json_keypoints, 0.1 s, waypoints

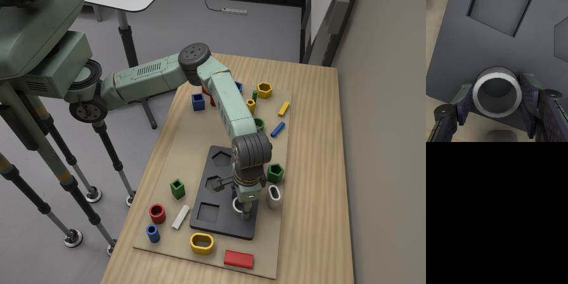R 738 -225 56, 0 0 -100, -36 93 0, 50. Base. Camera 724 -618 820, -10 61 -79, 98 17 0
{"arm": {"points": [737.9, -225.1, 175.8, 750.7, -257.6, 55.8, 725.4, -192.1, 55.8]}, "base": [0.0, 0.0, 0.000]}

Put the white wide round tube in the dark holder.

{"arm": {"points": [738.0, -224.5, 175.4, 752.9, -263.1, 55.3, 723.1, -185.2, 55.5]}, "base": [0.6, -0.5, 0.000]}
